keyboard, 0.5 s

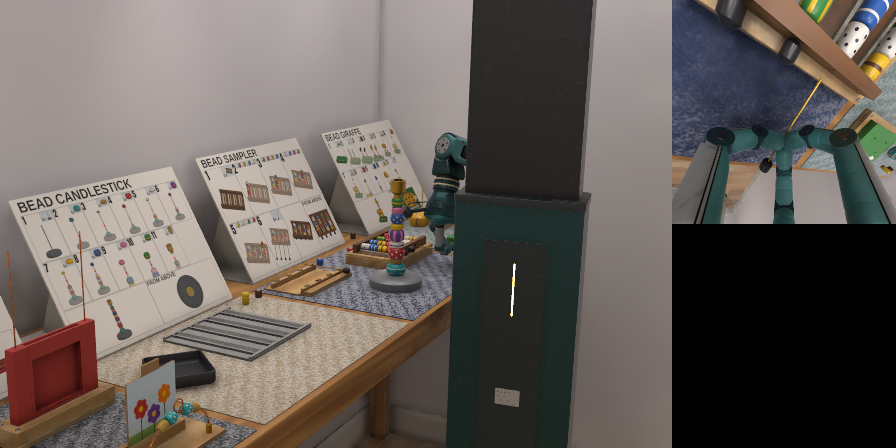R 273 525 1999, 15 95 29, 46 -32 83, 0, tips 0 -9 137, 6 4 137, -7 4 137. Base. Camera 560, 0 23 97, 100 -1 0

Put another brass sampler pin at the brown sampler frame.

> a6 r2 w5
